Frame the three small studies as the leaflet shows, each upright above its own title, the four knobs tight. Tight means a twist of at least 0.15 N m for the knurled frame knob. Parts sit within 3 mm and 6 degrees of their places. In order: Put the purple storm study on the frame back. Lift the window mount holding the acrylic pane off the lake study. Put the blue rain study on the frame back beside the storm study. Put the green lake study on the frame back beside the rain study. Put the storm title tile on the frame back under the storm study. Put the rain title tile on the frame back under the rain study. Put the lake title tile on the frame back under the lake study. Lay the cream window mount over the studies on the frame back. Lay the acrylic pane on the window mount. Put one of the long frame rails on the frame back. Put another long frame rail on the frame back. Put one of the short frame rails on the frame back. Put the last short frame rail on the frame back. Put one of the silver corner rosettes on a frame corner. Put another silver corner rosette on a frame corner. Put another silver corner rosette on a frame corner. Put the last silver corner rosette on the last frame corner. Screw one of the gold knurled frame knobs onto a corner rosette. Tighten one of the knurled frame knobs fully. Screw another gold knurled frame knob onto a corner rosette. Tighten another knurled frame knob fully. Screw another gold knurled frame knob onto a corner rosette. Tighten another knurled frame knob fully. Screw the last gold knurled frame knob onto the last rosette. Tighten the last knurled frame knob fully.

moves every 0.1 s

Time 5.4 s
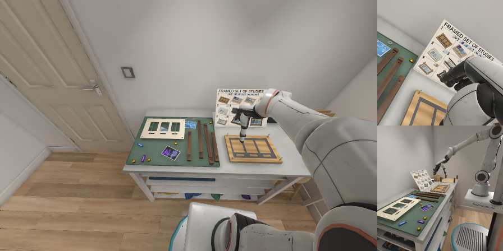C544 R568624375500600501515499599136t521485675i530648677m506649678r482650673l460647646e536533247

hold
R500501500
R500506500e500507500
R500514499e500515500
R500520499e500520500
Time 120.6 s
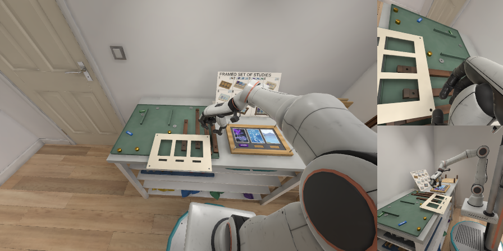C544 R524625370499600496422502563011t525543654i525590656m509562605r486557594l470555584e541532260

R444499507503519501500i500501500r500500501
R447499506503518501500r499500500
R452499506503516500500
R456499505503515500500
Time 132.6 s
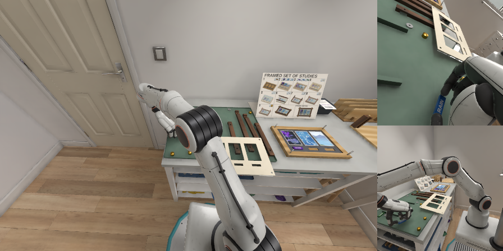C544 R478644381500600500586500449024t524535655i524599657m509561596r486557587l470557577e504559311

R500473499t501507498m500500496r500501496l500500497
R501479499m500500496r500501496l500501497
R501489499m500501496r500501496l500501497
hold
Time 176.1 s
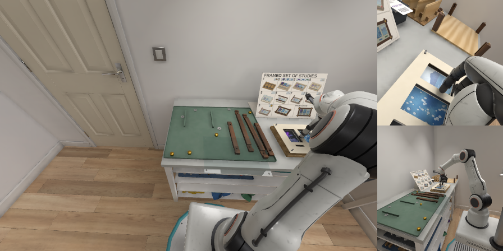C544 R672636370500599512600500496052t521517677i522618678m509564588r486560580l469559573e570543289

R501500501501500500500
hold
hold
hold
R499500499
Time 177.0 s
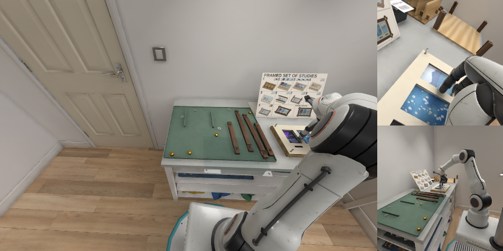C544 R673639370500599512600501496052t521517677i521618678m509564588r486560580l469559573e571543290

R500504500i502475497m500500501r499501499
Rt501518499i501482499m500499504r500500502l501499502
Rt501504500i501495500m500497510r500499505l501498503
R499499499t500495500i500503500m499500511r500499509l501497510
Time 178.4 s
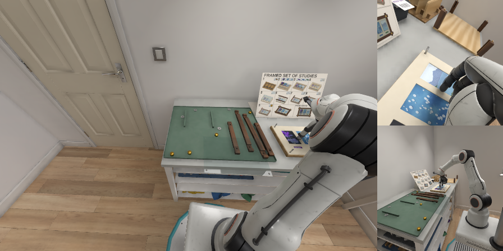C544 R673640370500599511600500496060t521510677i522622678m509562606r486557594l470555585e571544290

R499492499
R499483500
R500473500
R499469499
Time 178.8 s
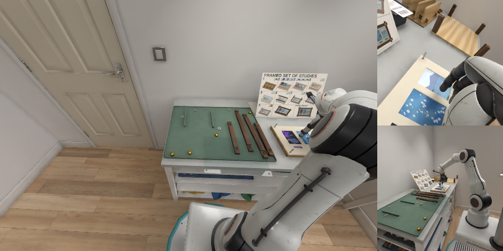C544 R673634370500599512600500496060t521510677i522622678m509562606r486557594l470555585e570543289

R499473499
R499480499
R500489499
hold
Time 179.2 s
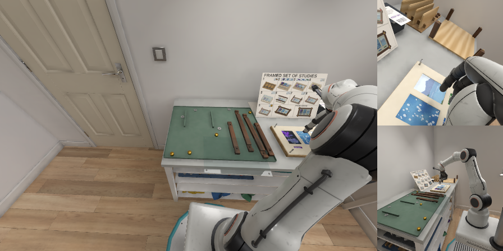C544 R673625370500599512600500496060t521510677i522622678m509562606r486557594l470555585e568542287

hold
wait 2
Rt500498501i501504501m500500506
Rt500490501i505512501m499502528
Rt500481500i508516501m498531559
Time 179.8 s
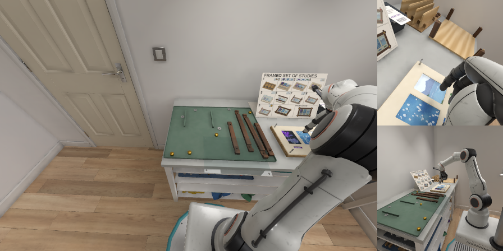C544 R673625370500599512600501496066t521507678i523628679m509561616r486557594l470555585e568542287

Rt500479498i509520498m500577562
Rt500485497i507514497m501573538
Rm502544510
Rm501521499
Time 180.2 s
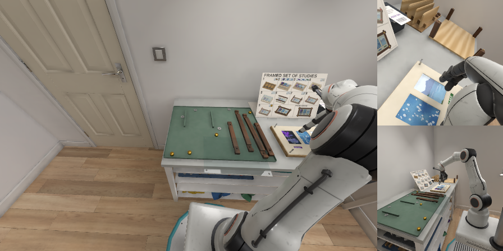C544 R673625370500599512600501496136t521485675i533648677m508637678r486557594l470555585e568542287

hold
hold
Rm500502500
R499497499t500512502i500489502m500492501
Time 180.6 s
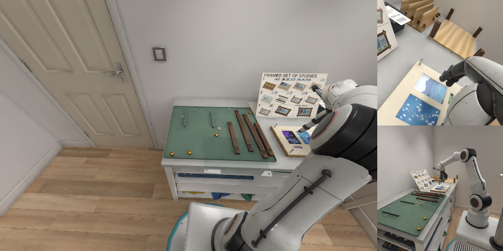C544 R673625370500599512600500496136t521484675i533649677m509649677r486557594l470555585e568542287

R498493499501501500500t500517502i500484502m500487501
R494490497504505503500t500516501i500485501m500488500
R489489493508511507500t500511500i500489500m500489500
R483490489512517511500t500511500i500490500m500488500
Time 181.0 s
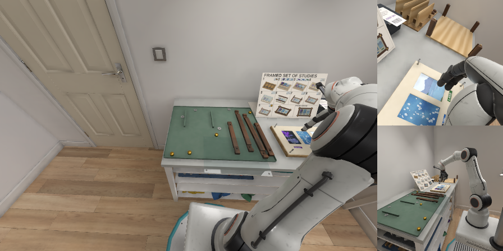C544 R670622369496598518599506488107t521503677i533630678m509634678r486557594l470555585e567541285

R476493486516524515500t500513500i500489500m500488500
R472498483518528518500t500512500i500489500m500488500
R469500482518531519500t500510500i500489500m500488500
R468501483518532520500t500509500i500489500m500488500
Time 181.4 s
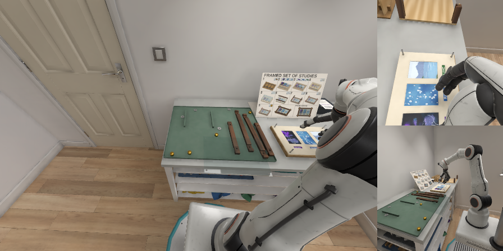C544 R658620364487587547582536456077t521518677i533616678m509618678r486557594l470555585e561537278

R467502483517531521500t500509500i500488500m500488500
R466502483516531522500t500509500i500488500m500488500
R465502483515532523500t500509500i500487500m500488500
R467502485513530522500t500510500i500488500m500488500
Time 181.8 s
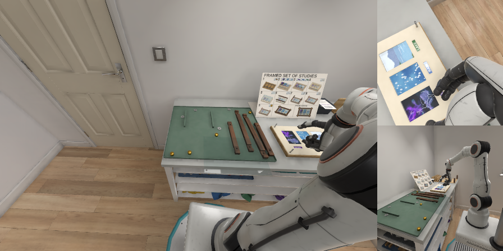C544 R644620359492568573539569440050t521529677i533600678m509602678r486557594l470555585e553534269

R470502487511527520500t500510500i500493500m500494500
R476501490508520516500t500504500i500496500m500494500
R483501493505514512500t500504500
R490500496503507508500t500503499i500498499m500498499l500500499
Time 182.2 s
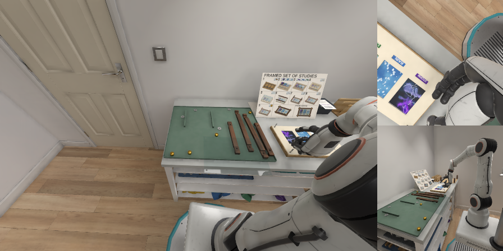C544 R635620356503557582504582443034t521537677i533593678m509594678r486557594l470555585e546532263

R496500499501502504500t501510497i500495498m500496498r500500497l500501497
Rt500502500i500501500m501500500r499500500l500500499
Ri500502501r500500501l500500501
hold
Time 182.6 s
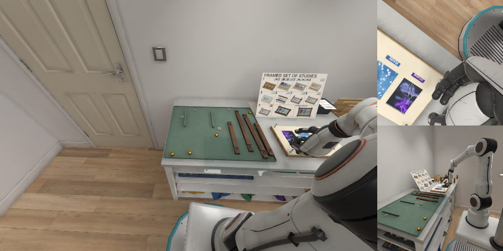C544 R634620355503556583497583444026t522543676i533591678m509591677r486557593l470555584e546532263

hold
hold
R500500499
hold
R500500500
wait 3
B497504500
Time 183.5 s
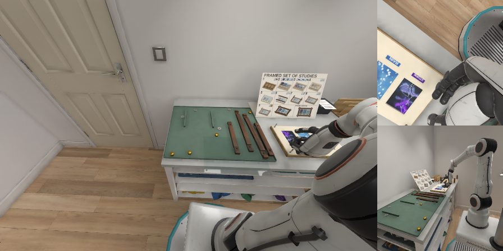C544 R634621355503556583498583444030t521541677i533592678m509592678r486557594l469555585e547532263

B491512500
B483521500
B476529500
B472535500
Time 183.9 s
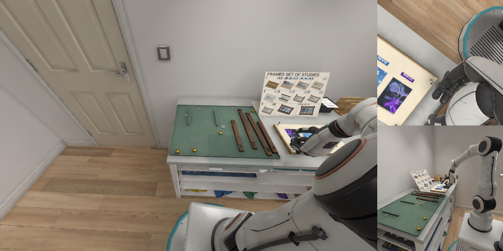C544 R634621355503556583497583444030t521541677i533592678m509592678r486557594l469555585e546532263

B467541500
B463546500
B460550500
B458553500
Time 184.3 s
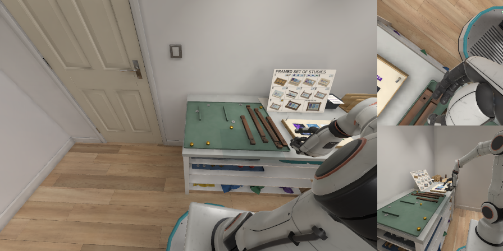C544 R634621355503556583498583444030t521541677i533592678m509592678r486557594l469555585e546532263

B458553500
B459551500
B460549500
B463546500
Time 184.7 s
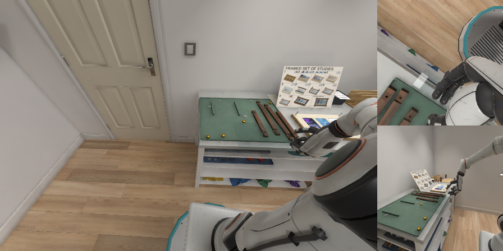C544 R634620355503556583498583444030t521541677i533592678m509592678r486557594l469555585e547532263

B467542500
B472535500
B478527500
B484520500
